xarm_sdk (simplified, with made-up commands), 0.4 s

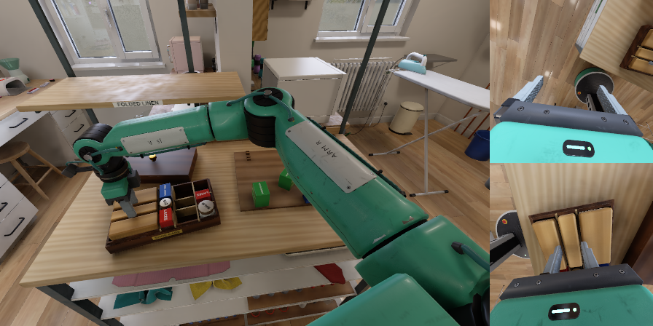R 593 121 83, -2 0 -100, 100 -8 -2, 39. L 513 439 267, 0 0 -100, 0 -100 0, 110. Base. Head -23 39. Camera 135 -30 540, 71 -30 -63, -38 -92 0
right.set_servo_cartesian([592.6, 120.8, 82.9, -179.1, -0.2, 85.6])
right.set_gripper_position(301)
left.set_servo_cartesian([513.1, 439.3, 267.1, 179.9, 0.1, 0.0])
left.set_gripper_position(850)
base.move(0.0, 0.0, 0.0)
head.move(-22.6, 39.1)

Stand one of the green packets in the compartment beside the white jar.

right.set_servo_cartesian([588.3, 63.4, 112.6, -179.1, -0.1, 88.9])
left.set_servo_cartesian([512.8, 439.3, 267.2, 179.9, 0.1, 0.0])
